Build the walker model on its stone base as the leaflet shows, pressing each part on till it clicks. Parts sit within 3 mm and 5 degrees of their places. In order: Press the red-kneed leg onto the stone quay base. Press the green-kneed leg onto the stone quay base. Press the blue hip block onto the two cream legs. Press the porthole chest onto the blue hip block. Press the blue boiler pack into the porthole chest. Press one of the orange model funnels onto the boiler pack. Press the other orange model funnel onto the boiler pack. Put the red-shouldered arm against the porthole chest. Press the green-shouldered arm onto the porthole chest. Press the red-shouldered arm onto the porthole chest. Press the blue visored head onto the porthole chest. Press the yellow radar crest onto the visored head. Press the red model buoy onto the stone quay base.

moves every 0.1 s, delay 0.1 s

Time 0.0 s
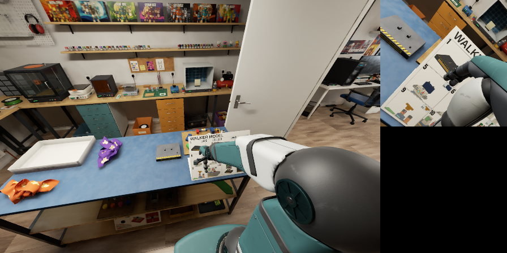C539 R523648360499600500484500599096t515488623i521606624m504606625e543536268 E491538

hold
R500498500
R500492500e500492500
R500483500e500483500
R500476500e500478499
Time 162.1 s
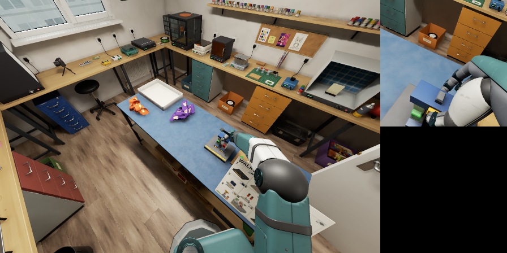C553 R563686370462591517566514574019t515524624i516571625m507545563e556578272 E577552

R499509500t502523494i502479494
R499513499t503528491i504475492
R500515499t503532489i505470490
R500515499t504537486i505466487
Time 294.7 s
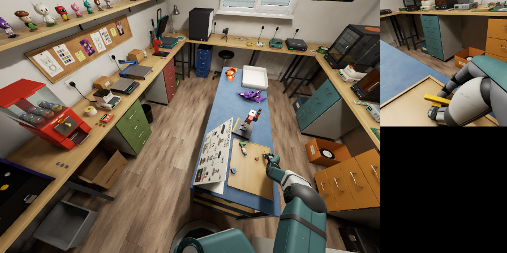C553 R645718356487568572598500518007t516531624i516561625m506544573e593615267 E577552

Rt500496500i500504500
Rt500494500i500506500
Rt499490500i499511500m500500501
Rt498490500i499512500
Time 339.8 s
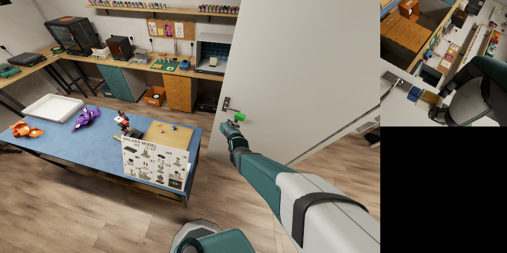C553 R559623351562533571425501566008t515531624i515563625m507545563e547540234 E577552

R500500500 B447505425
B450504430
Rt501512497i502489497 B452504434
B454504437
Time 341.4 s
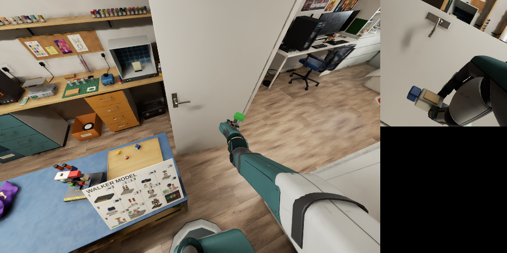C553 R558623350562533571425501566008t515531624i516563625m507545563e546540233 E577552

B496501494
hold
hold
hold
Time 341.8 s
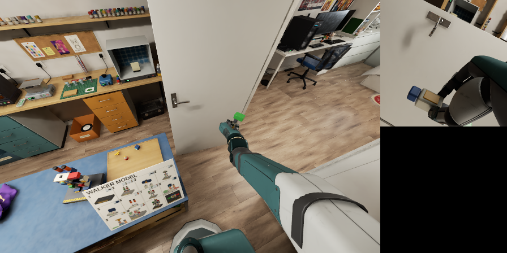C553 R558623350562533571425501566008t515531624i516563625m507545563e545540232 E577552

R499499500
hold
hold
hold
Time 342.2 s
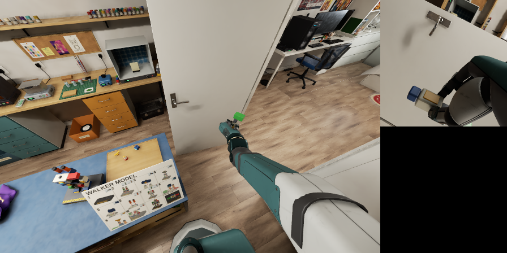C553 R558623351562533571425501566008t515531624i516563625m507545563e545540232 E577552

hold
hold
B498500501
B491500502
B481500504
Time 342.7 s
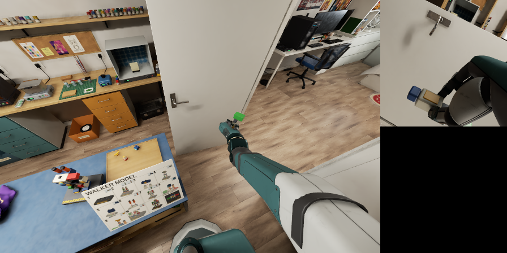C553 R558623351562533571425501566008t515531624i516563625m507545563e545540232 E577552

B470500510
B461499516
B452498519
B445498519
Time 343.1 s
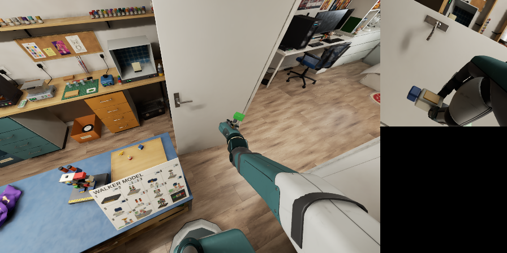C553 R558623351562533571425501566008t515531624i516563625m507545563e545540232 E577552

Rt502511497 B438498518
B434497517
B431497517
B429497515
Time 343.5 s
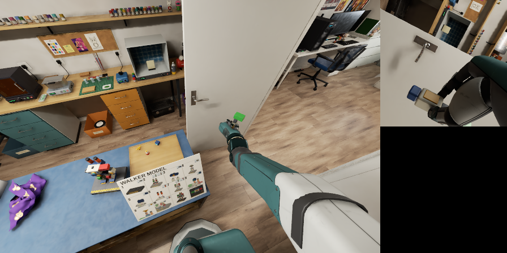C553 R558623351562533571425501566008t516531624i516563625m507545563e545540232 E577552

B428497514
B430497513
B433498510
B438498508
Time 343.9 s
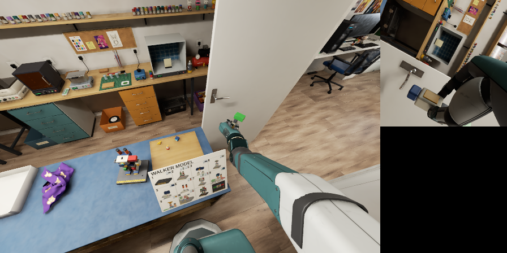C553 R558623351562533571425501566008t517531624i516563625m507545563e546539232 E577552

B444498508
B451498507
B459499504
B469499502
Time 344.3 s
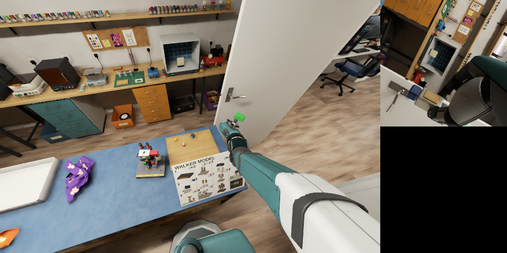C553 R558623351562533571425501566008t517531624i516563625m507545563e546539232 E577552

B480499501
B490499501
hold
hold
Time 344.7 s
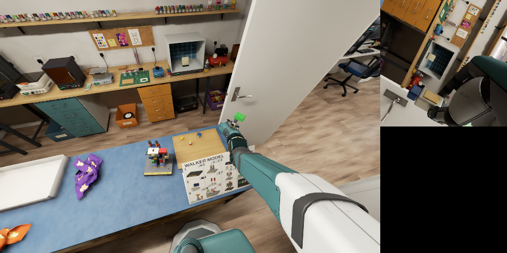C553 R558623351562533571425501566008t517531624i516563625m507545563e546539233 E577552

hold
hold
B500500501
B500500505
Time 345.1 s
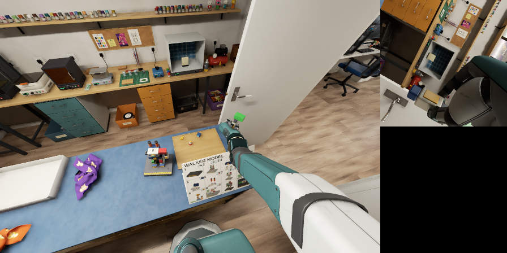C553 R558623351562533571425501566008t517531624i516563625m507545563e545540232 E577552

Rt499511497 B500500512
B500500523
B500500532
R499500500500500500500 B500500540
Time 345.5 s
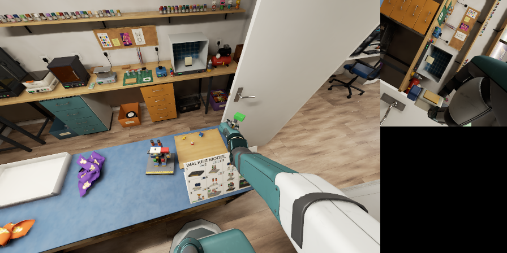C553 R558623351562533571425501566008t516531624i516563625m507545563e545540232 E577552

B500500547
B500500554
B500500561
R499499500 B500500567
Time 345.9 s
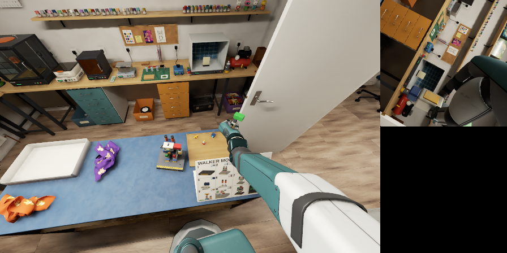C553 R558623351562533571425501566008t516531624i516563625m507545563e545540232 E577552

B500500572
B501500577
B501500580
B501500584
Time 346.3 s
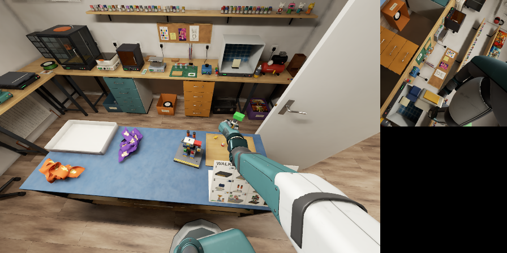C553 R558623351562533571424501566008t516531624i516563625m507545563e545540232 E577552

R499500499 B500500585
B500500587
B500500586
B501500586
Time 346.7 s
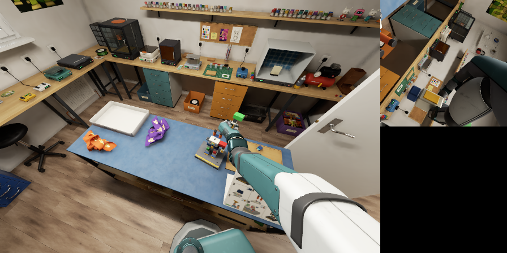C553 R557623351562533571424501565008t516531624i516563625m507545563e545539232 E577552

R500500500500500500500 B501500584
B500500582
B500500578
B500500574
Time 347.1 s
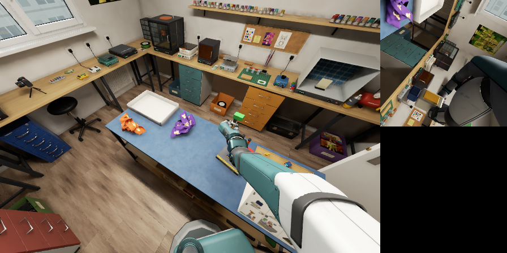C553 R557623351562534571424501565008t516531624i516563625m507545563e545540232 E577552

B500500568
B500500563
R500499499 B501500557
Rt501511497 B501500550
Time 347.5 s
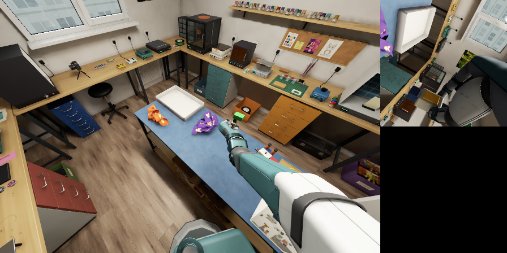C553 R557623351562534571424501565008t516531624i516563625m507545563e545540233 E577552

B500500541
R501500500 B500500533
B500500525
R501500500 B500500517
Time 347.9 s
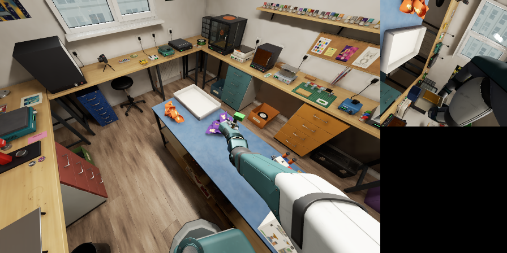C553 R558623351562533571424501566008t516531624i516563625m507545563e545539232 E577552

R502500499
hold
hold
hold
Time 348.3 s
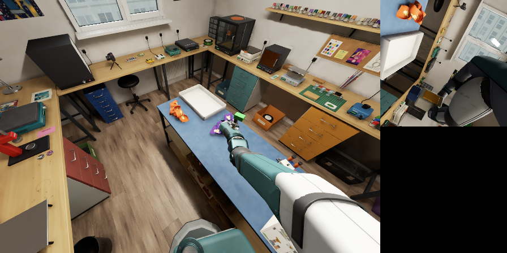C553 R558623350562533571425501566008t516531624i516563625m507545563e545540232 E577552

hold
R500500500500500500500
E488500
E464501
E431501
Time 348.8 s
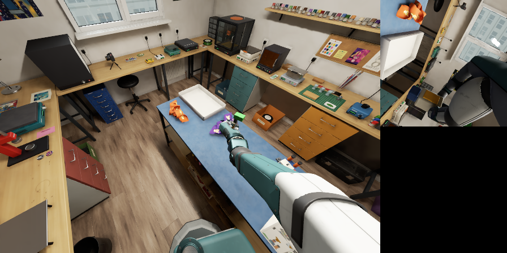C553 R557623351562533571424501565008t516531624i516563625m507545563e545540233 E577552

E398502
E371503
E353503
E346504
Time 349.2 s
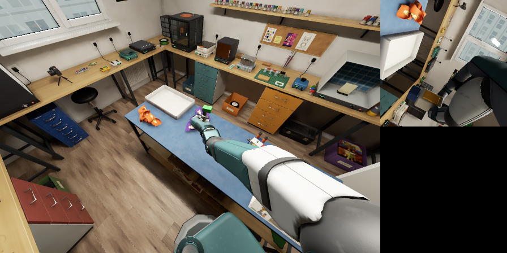C553 R512623362533533588406501535008t516531624i516563625m507545563e543539247 E556552

E352503
E370503
E398502
E434502
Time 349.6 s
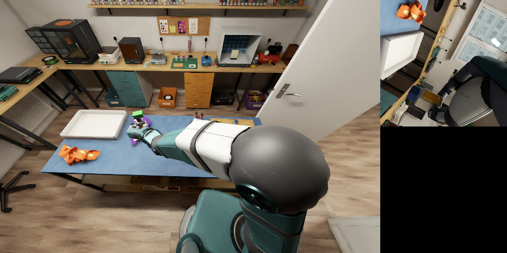C554 R435623342475533591404501473008t516531624i516563625m507545563e527539267 E521553

hold
hold
hold
hold
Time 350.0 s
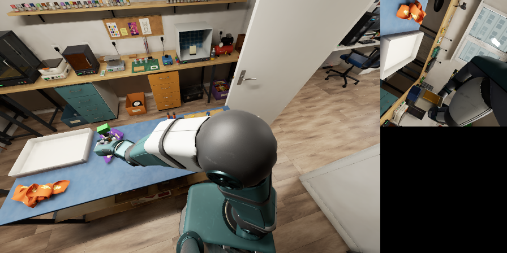C554 R412623324455533583412501452008t516531624i516563625m507545563e519539271 E508553

hold
hold
R507496507500502500500
R514495516500504501500
R523503527501506502500
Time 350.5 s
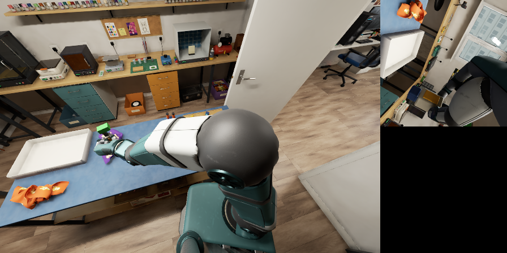C554 R414622325456533583412501453008t516531624i516563625m507545563e519539271 E507553

R530514534502508503500
R535523538502510503500
R538527539501510503500
R541531537502510503500
